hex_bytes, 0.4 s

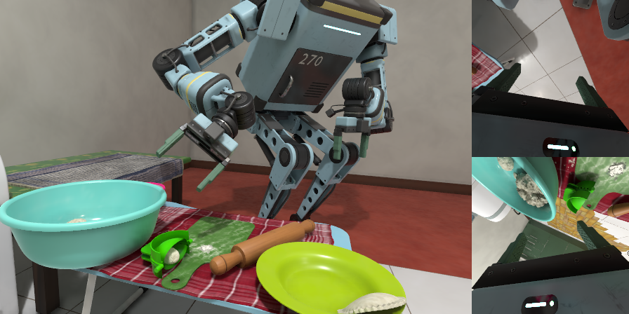R -108 118 570, -57 60 -56, 79 59 -17, 100. L 376 120 900, 1 100 1, 88 -1 47, 110. Camera 548, 1 15 99, 100 -4 0

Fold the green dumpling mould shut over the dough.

7FE8067C0800800800177800800800800800800000
